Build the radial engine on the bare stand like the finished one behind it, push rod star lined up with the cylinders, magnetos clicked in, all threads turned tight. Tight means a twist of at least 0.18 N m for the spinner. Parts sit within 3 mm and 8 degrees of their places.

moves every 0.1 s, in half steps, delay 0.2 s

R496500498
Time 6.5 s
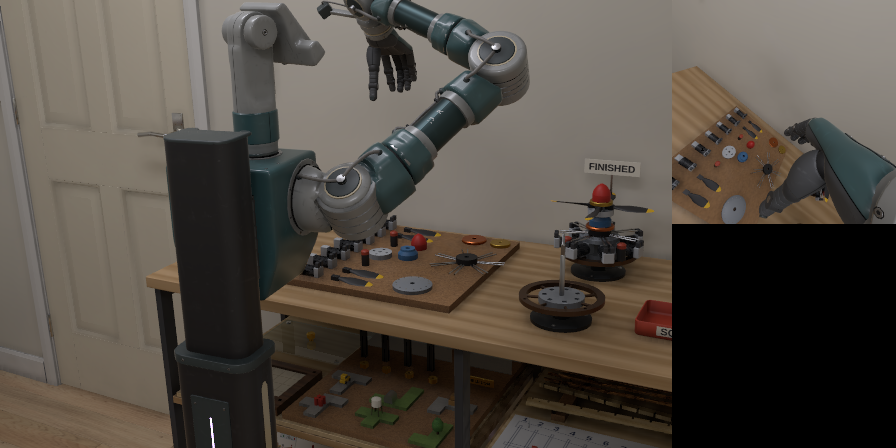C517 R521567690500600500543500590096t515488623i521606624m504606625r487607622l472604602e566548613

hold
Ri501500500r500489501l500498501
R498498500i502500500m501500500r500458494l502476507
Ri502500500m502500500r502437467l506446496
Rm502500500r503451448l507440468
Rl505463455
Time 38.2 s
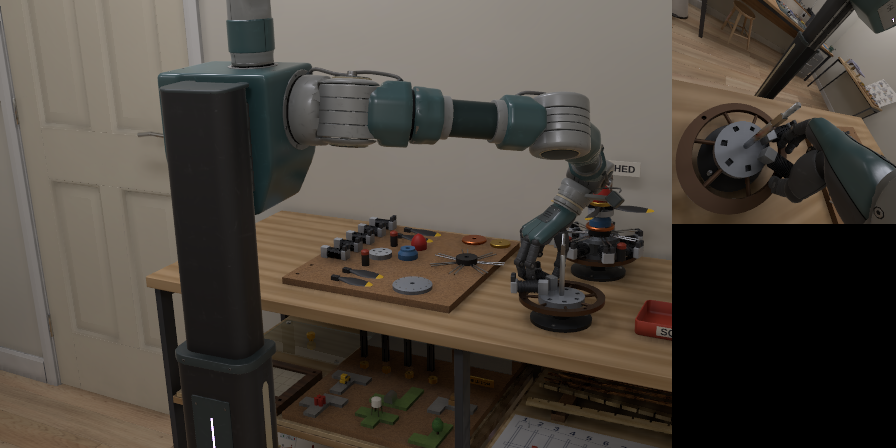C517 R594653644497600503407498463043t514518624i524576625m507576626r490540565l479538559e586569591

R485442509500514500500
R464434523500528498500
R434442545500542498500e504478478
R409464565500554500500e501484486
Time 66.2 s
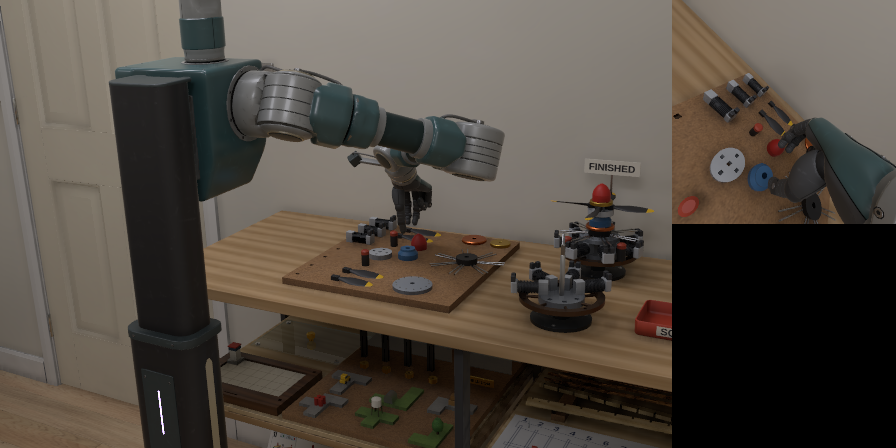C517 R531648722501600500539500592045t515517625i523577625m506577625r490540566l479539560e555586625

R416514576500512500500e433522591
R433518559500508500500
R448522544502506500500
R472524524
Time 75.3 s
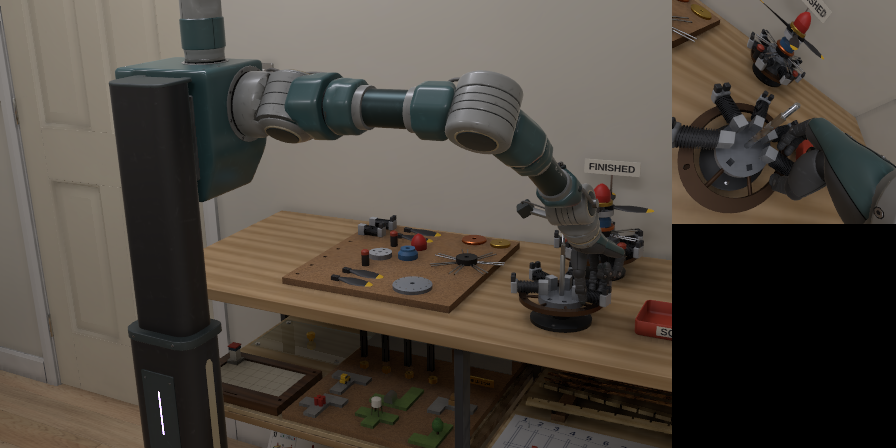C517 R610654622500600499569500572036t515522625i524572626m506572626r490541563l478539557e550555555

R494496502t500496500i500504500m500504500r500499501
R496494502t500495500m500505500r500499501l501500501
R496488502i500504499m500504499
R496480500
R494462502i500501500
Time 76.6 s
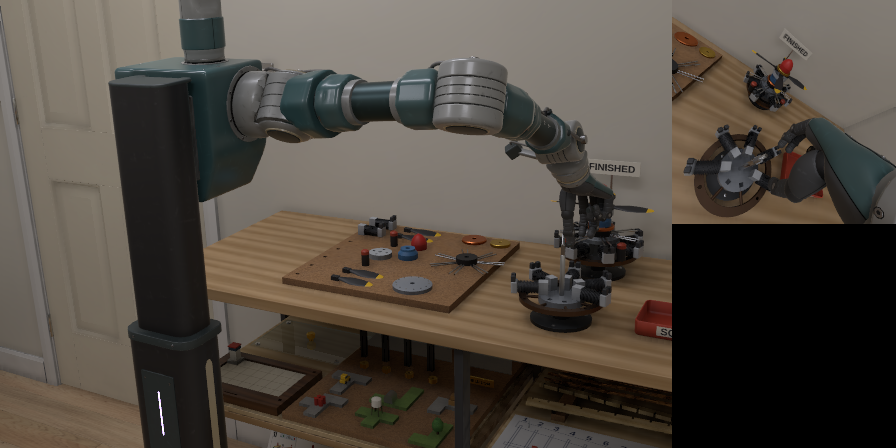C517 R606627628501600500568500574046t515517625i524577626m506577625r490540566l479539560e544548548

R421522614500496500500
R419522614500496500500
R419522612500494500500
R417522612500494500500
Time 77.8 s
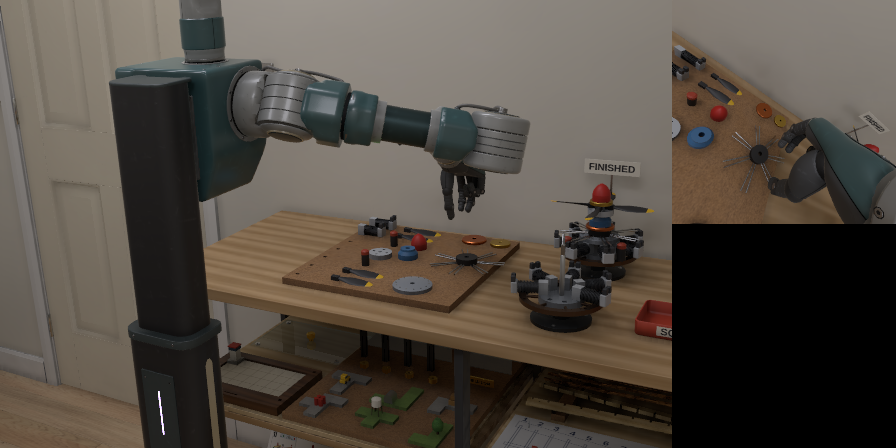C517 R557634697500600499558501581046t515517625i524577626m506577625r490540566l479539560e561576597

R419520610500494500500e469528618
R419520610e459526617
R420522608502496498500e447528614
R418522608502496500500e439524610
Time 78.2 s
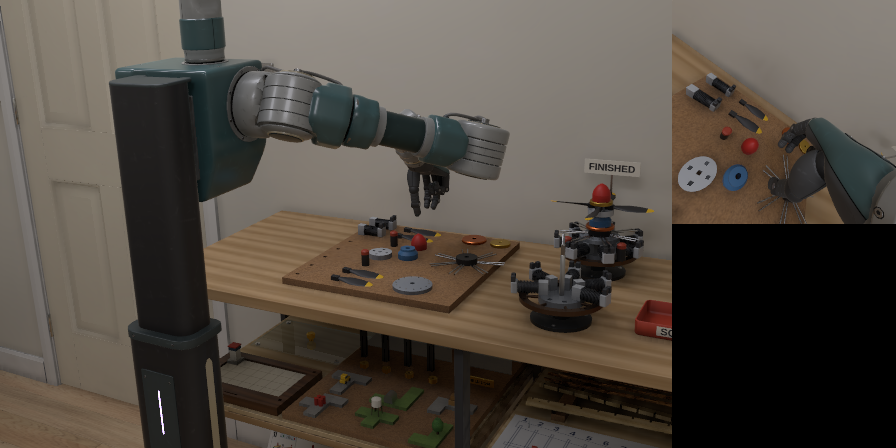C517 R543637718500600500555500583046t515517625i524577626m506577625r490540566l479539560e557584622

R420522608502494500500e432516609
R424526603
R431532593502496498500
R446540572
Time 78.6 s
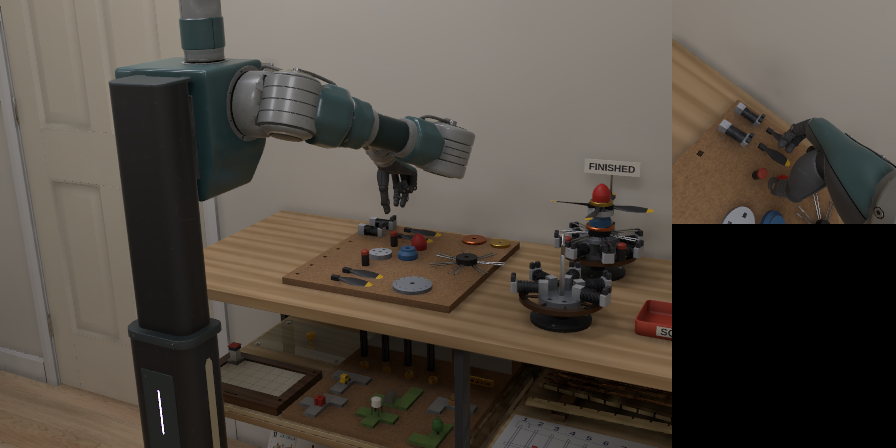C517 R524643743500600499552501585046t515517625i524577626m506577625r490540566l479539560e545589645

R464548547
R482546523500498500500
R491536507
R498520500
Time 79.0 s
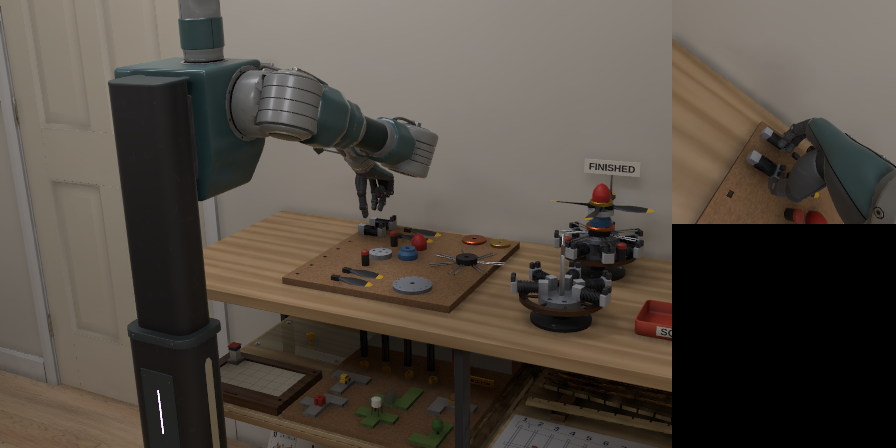C517 R513651759500600500551500586046t515517625i524577626m506577625r490540566l479539560e530592659

hold
hold
R498500500
hold
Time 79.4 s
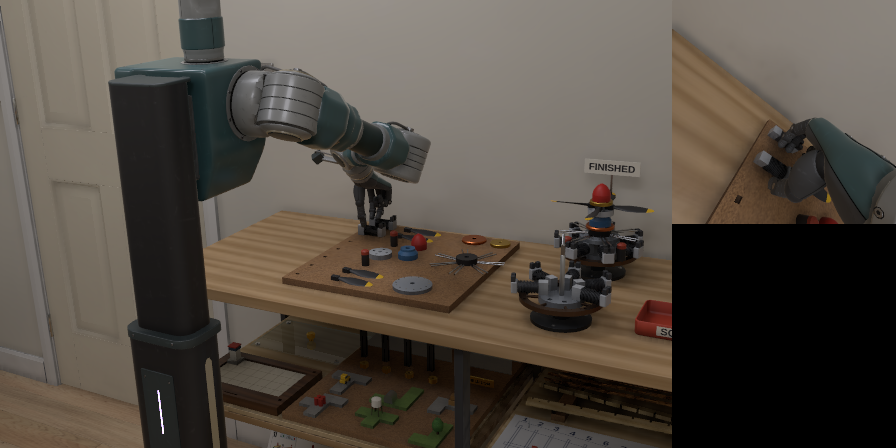C517 R512656760500600500550500587046t515517625i524577626m506577625r490540566l479539560e528595660

hold
R500512496504500502500t500506500i500494500m500496501
R504524494506500502500
R504528494t500506500i500494500m500495500
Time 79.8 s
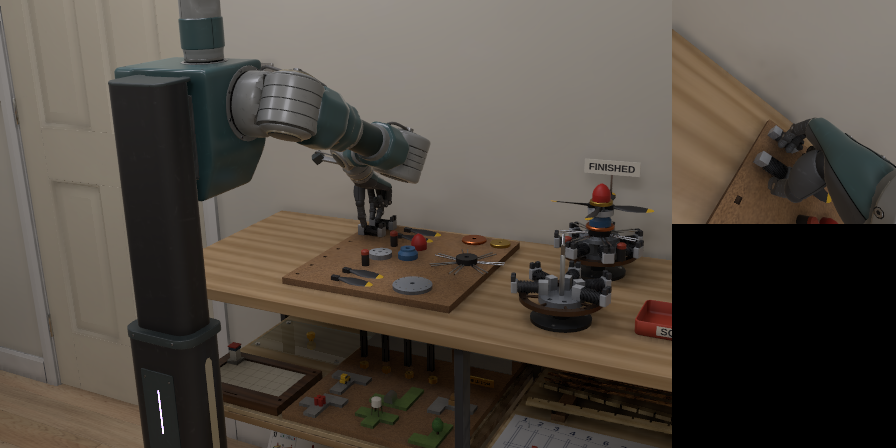C517 R512656760500600500550500587046t515517625i524577626m506577625r490540566l479539560e527595660

R498520498502500500500t500505500i500494500m500494500
R494514500t500505500i500494500m500494500
R496510500t500505500i500494500m500494500
R498504500t500506500i500494500m500494500
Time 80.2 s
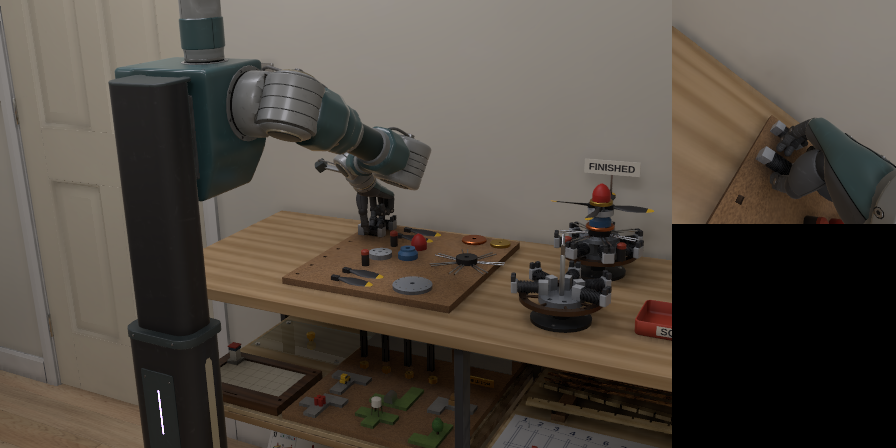C517 R513661760498600502550499587030t515524625i524568626m506570626r490540566l479539560e527597659

R498502498t500506500i500494500m500494500
R498502498t500502499i500498499m500499499
Rt501510497i499494498m500496498r500500499l500500499
Rt502518494i498491497m499492496r500500497l500500497
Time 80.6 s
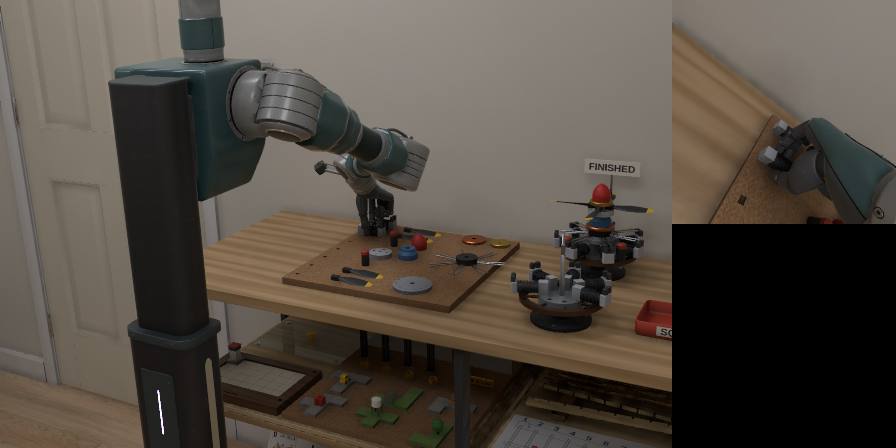C517 R513662760498600502550499587022t515527625i524564626m507564626r490540566l479539560e527598659

Rt502523492i498488496m499489495
R498498500t502522493r500500497l501500497
R498486500i498487496r500500497e506486502
R498470496500502500500m500490496l501501498
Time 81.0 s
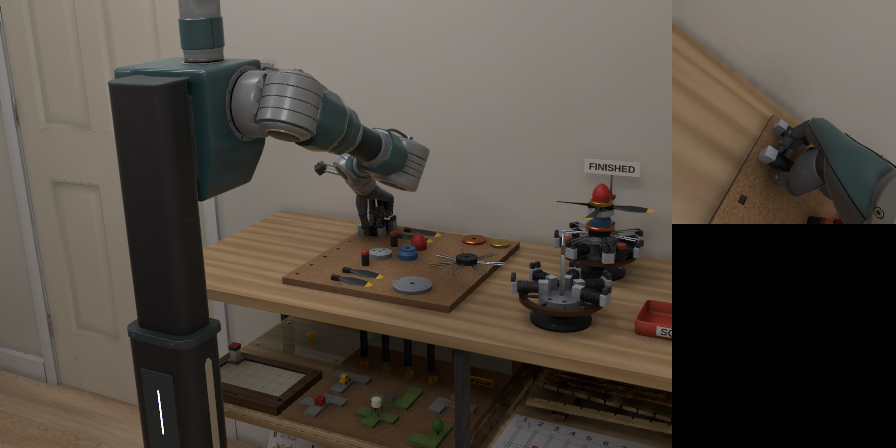C517 R513663760498600502550499587020t515529624i524564626m506564625r490540563l479539557e527598659

R505452482500504500500i498488496r500500497l500500498
R513442463500506500500
R529446430500512500500r500501497l500500498
R540460401498516500500
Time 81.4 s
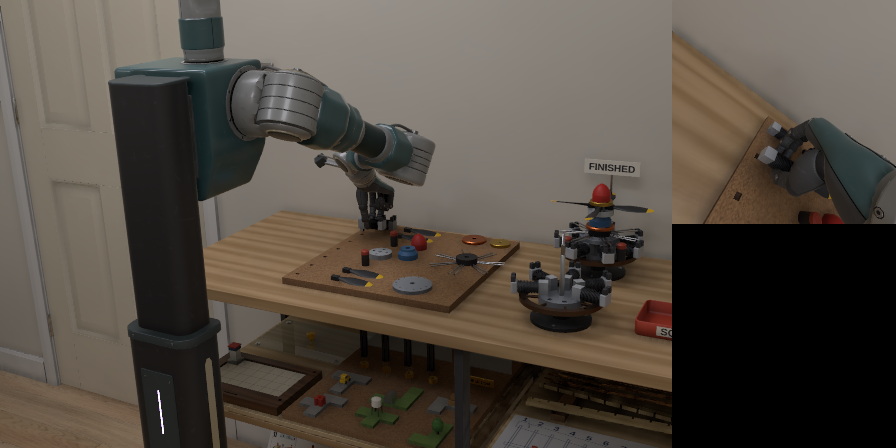C517 R514656758498600502552499586020t515529624i524563625m507564625r490540560l479540554e530596658

R549476379496518500500e571492411
R552484374496520500500r499501499l500501499e565490405
R552490370496524502500e558490400
R552492370494526502500e550488397
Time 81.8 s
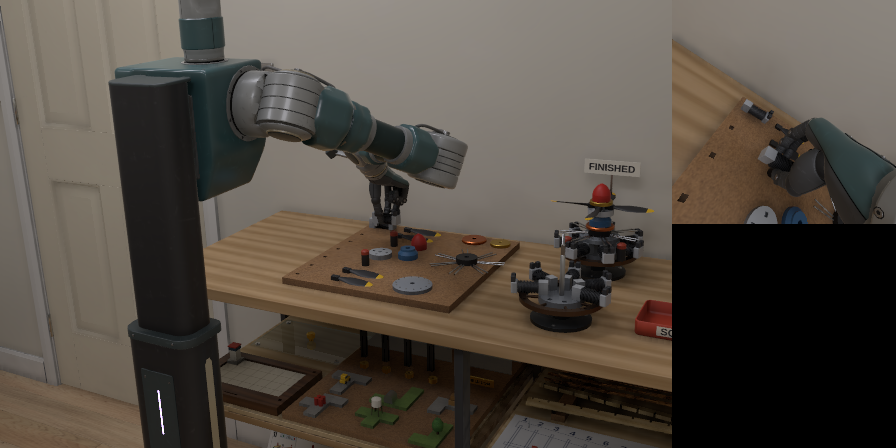C517 R523649737499600502561499579020t515529624i524563625m507564625r490541557l479540553e543594643

R554492370494526500500r500501499l500501499e542484397
R554490372494526500500e536480394
R552490370496528502500e530474392
R552492370496528502500e524468390
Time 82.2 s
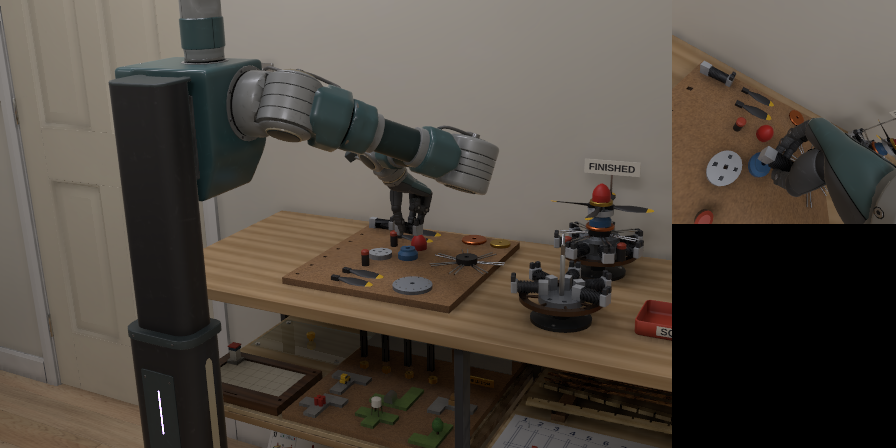C517 R535647711499600499574501567020t515529624i524563625m507564625r490542556l478541551e554591622

R554490370494528502500e518460389
R554490370494530502500e510454390
R554490372496530502500
R554490372496530500500
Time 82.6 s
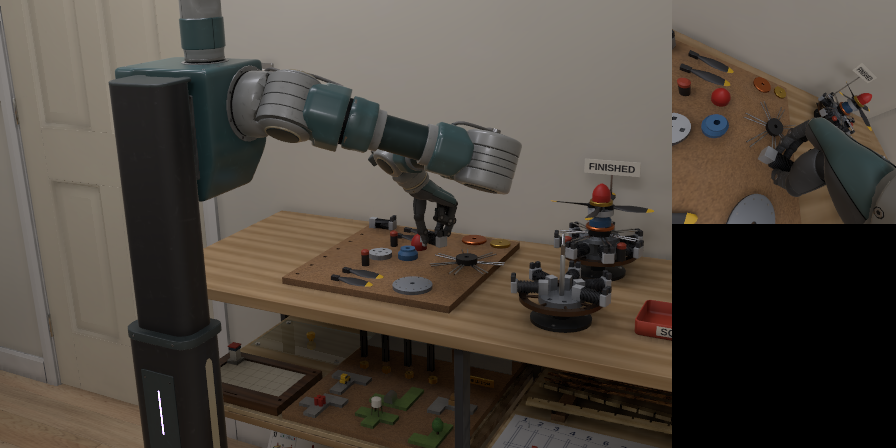C517 R546645684497600497586504551020t515529624i524563625m507564625r490542556l478542551e559585600

R554490372494528502500
R554490370494528502500
R554490370496528502500
R554488370496526502500
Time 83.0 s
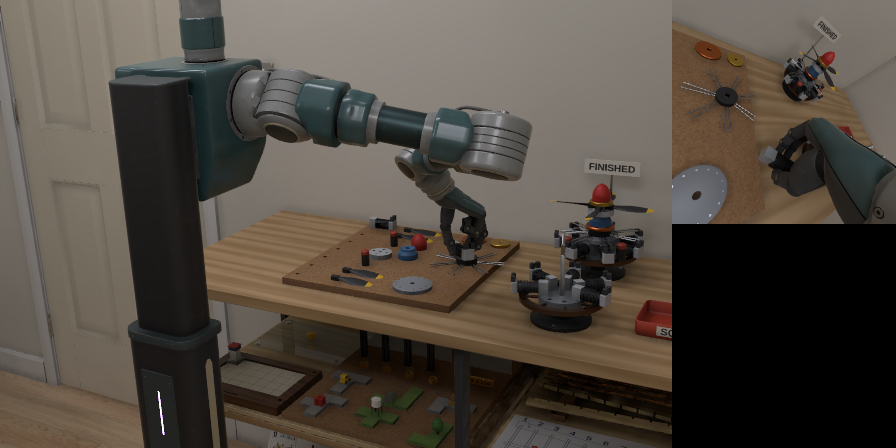C517 R556643661496600495594506534020t515529624i524563625m507564625r490542556l478542551e559573577

R554488372498526502500
R560488376498524502500
R580488394496524502500e460442447
R601488417496522502500e473468466
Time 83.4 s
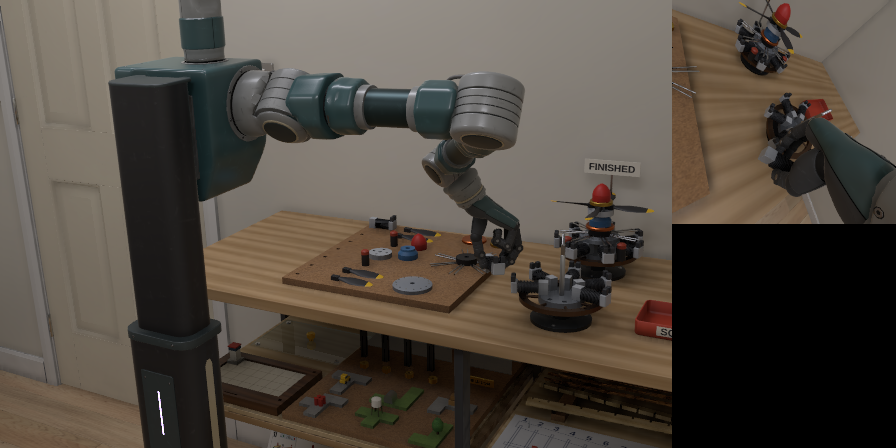C517 R569642631492600494599508514020t515529624i524563625m507564625r490542556l478542551e552555558

R610496454498520502500
R604506482498516502500
R578526500498512500500
R548540502498508500500
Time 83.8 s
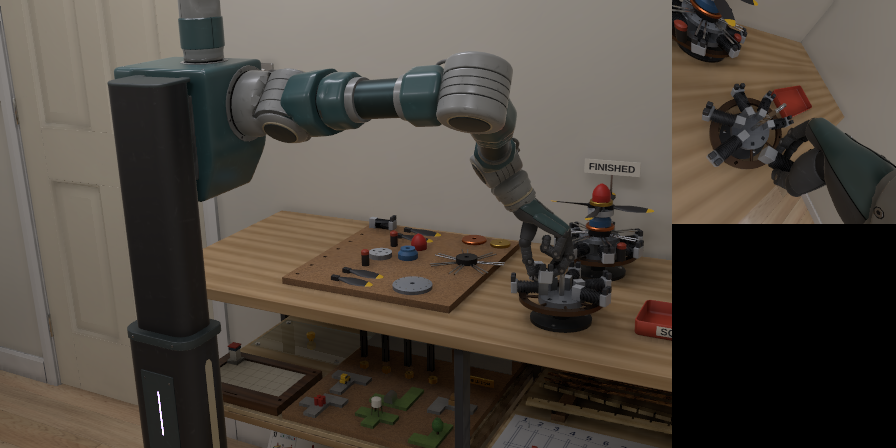C517 R590640617490599494599510498020t515529624i524563625m507564625r490542556l478542551e546547551

R520540500
R504528498500502498500
R496514500
hold
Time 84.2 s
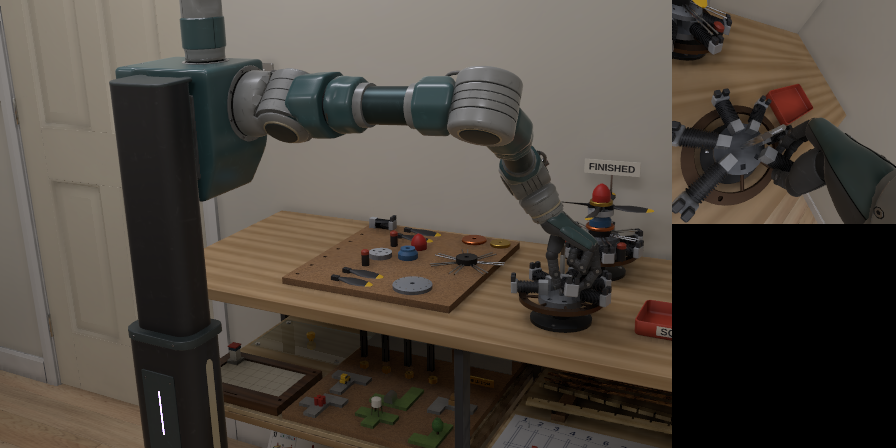C517 R599647617488599493599511494020t515529624i524563625m507564625r490542556l478542551e550553556

hold
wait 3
R498498498
R500498498
hold
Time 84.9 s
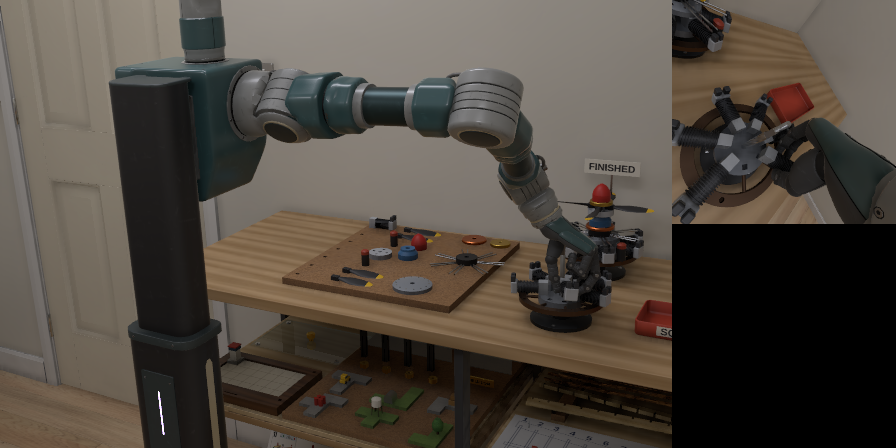C517 R599649617489599494599510493020t515529624i524563625m507564625r490542556l478542551e551554556

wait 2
R496500500
R496504498502502502500
R498510498502506502500
R498510498
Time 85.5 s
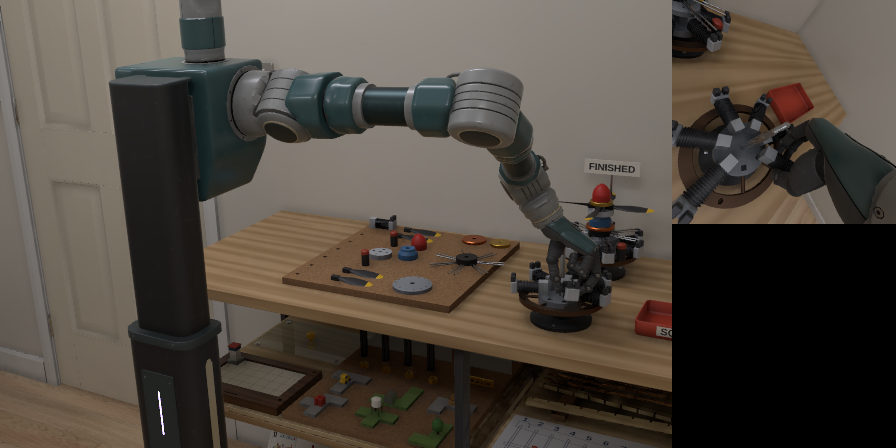C517 R600649617489599494599510493020t515529624i524563625m507564625r490542556l478542551e551554556

R498510500
R498504500500506500500
R500502500500512500500
R498500502500514498500
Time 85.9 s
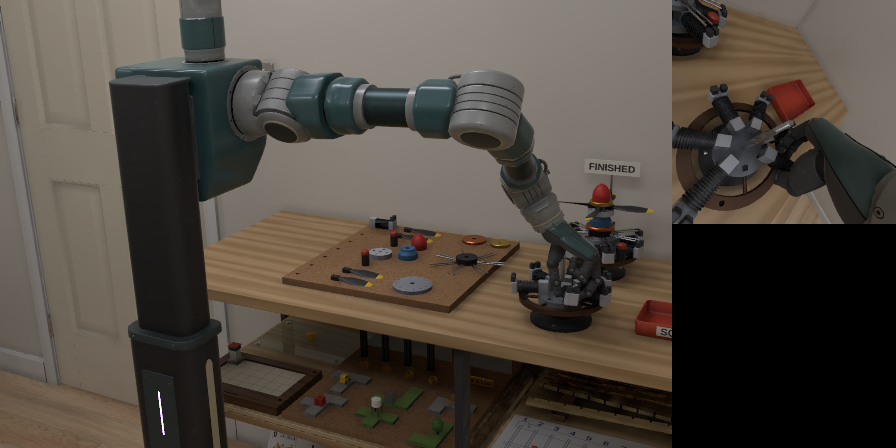C517 R600651617488599495599511490020t515529624i524563625m507564625r490542556l478542551e551555557

R498500502498514496500
R496502502499506492500t504522493m499490497
R494504502501494490500
R490506499503488488500
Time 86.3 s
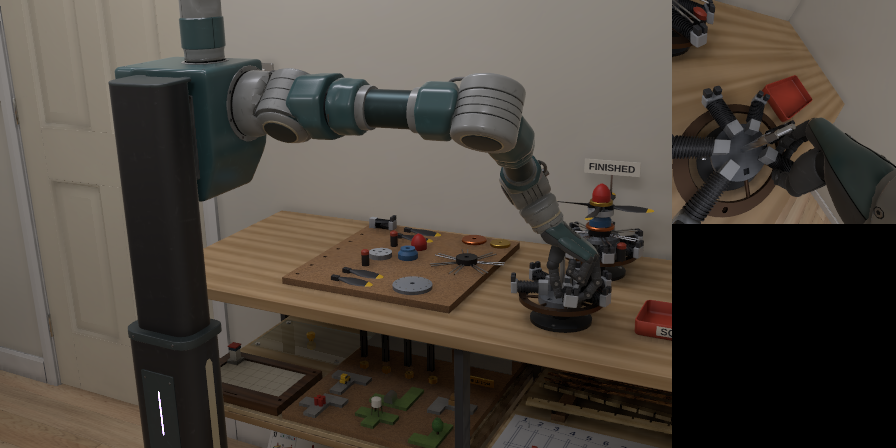C517 R600652617488599496598511482020t514529624i524563625m507564625r490542556l478542551e552556559

R490506499503488486500
R492508499503492490500
R496506500502496496500
R496502500
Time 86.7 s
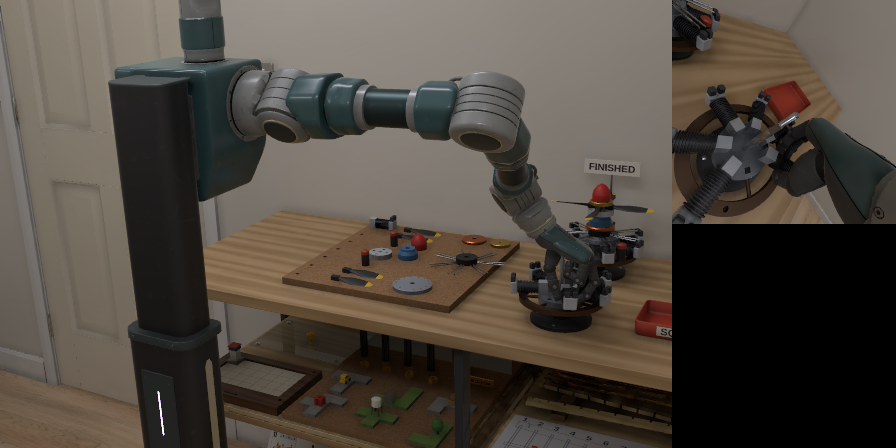C517 R599653617497600497599503487020t515529624i524563625m506564626r490542556l478542551e552556558

hold
hold
Rt503519494i498490497m499492497
R498498502t501508498i499496499m500496499
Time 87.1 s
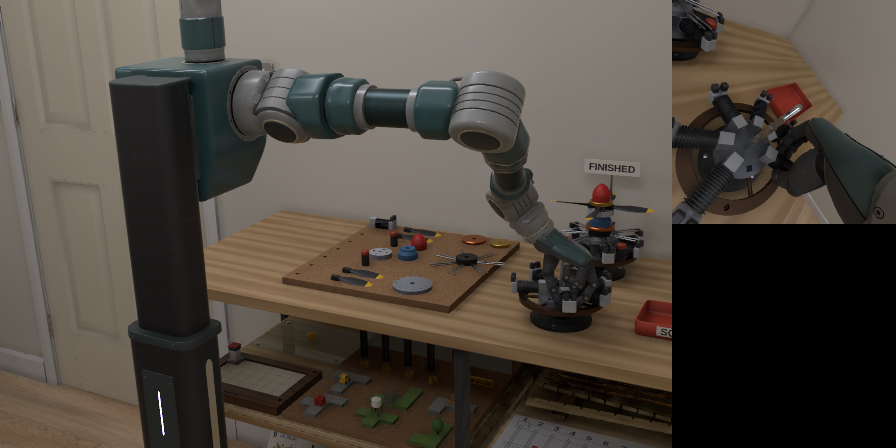C517 R599654617499600498599501489020t515529624i524563625m506564626r490542556l478542551e551556558

Rt500499500i501500500m501500500
Rt500499500i500501500m500501500
Rt500499500i500502500m500502500
Rt500499500i500502500m500502500
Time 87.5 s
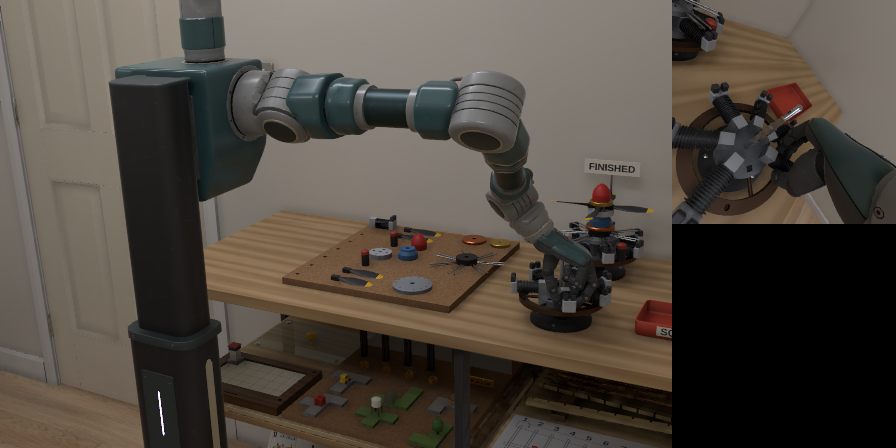C517 R599654617499600497599501489022t515527625i524564626m506564626r490542556l478542551e552556558

Rt500496500i500504500m500505500
Rt500494500i500506500m500506500r500498503l500498504
Rt500496500r500498506l500499503
Rl501498506
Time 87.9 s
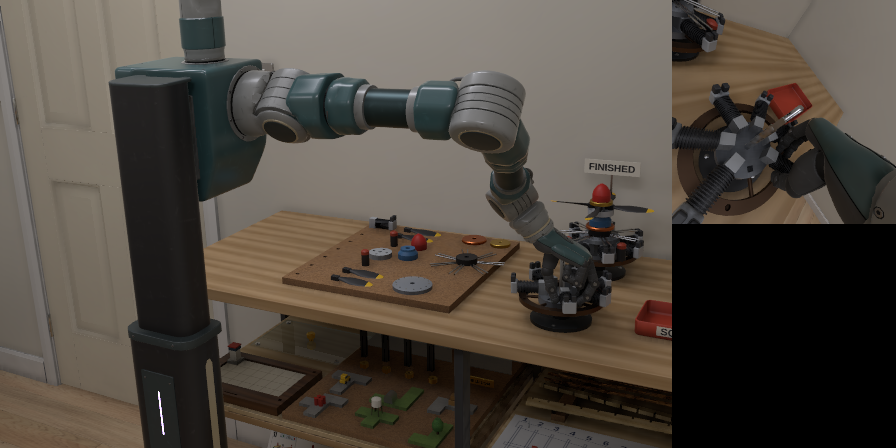C517 R599654617498600498599501489026t515526625i524566626m506567626r490542556l478542551e552556558

Rm500501499r500500502l501499504
R496496498t501495500i500505500m500505499r500500502l501499504
R496492498r500500502
R498482500t500496500r500500502
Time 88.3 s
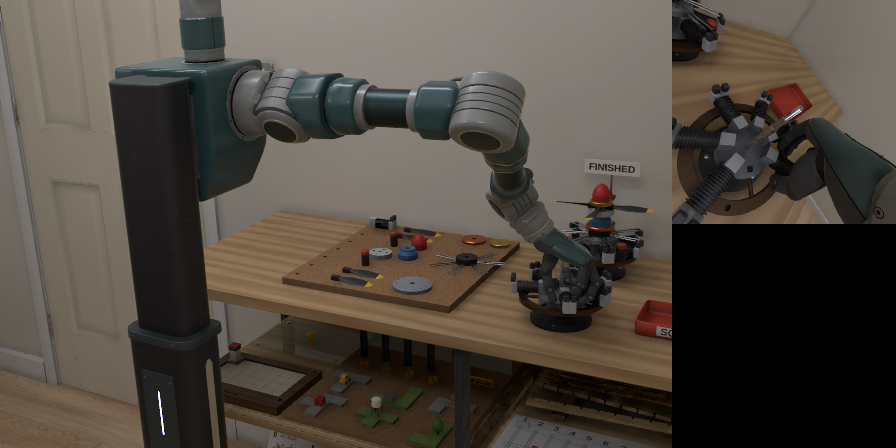C517 R599654617498600498599501489036t514521625i524572626m506572626r490540562l479539557e552556558

R496472502r500500502l500500501
R492450501500496500500r500500502
R480434500500494500500r500500502
R448430502500488500500
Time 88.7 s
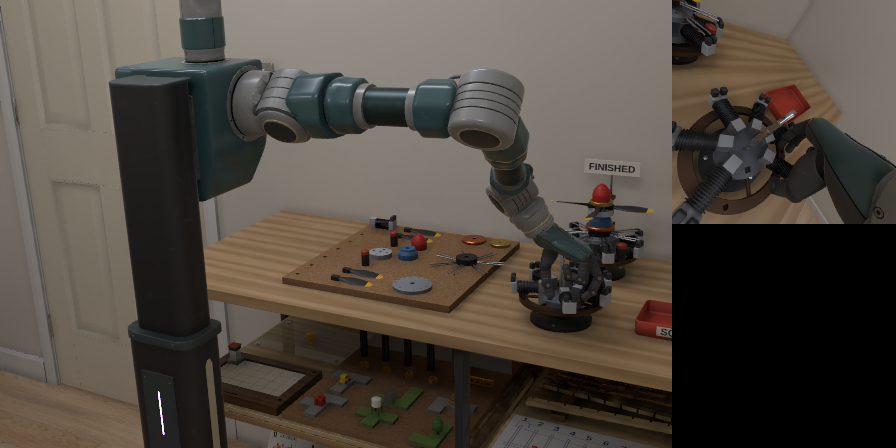C517 R599651617499600498599501489045t515517625i524577626m506577625r490540564l479539559e551554557

R411444509502484500500
R389472530502482500500
R386498553500480500500
R403514587500478500500
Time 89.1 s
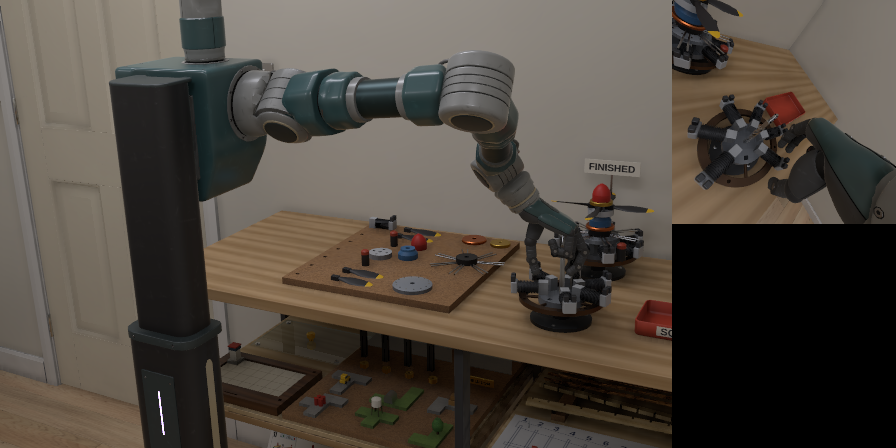C517 R589638618499600498600501497045t515516625i524577626m506577625r490540566l479539560e546546551

R427516613500476502500
R442514628500476502500
R450512631500476500500
R452512631502474500500
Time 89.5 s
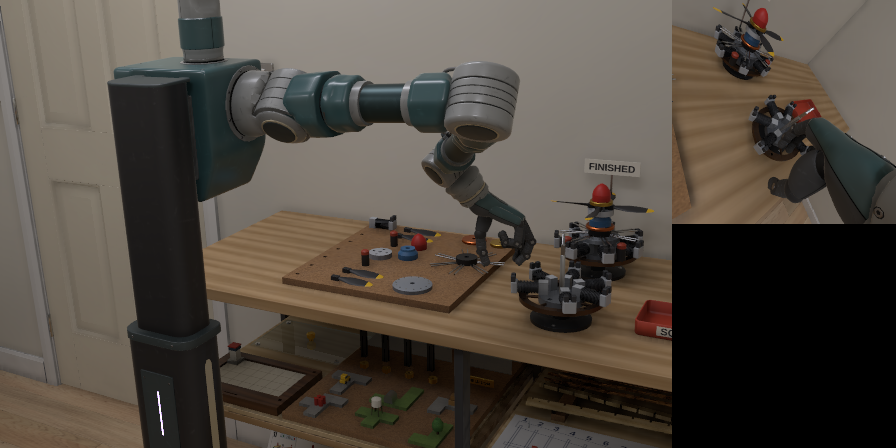C517 R570639633499600498599501512045t515516625i524577626m506577625r490540566l479539560e551554557

R452512629502472500500
R452510629500472500500e518570604
R452510629500472500500e512560607
R452510631502472500500e504552607
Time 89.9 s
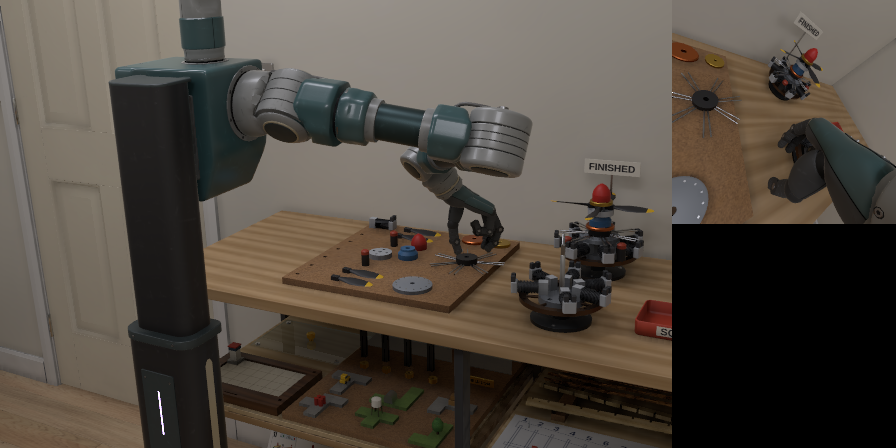C517 R560642660499600498595501530045t515516625i524577626m506577625r490540566l479539560e558573575

R452512627502472500500e496548604
R452510627502472500500e490540604
R454510627502472500500e482536607
R454510629502474500500e476530604
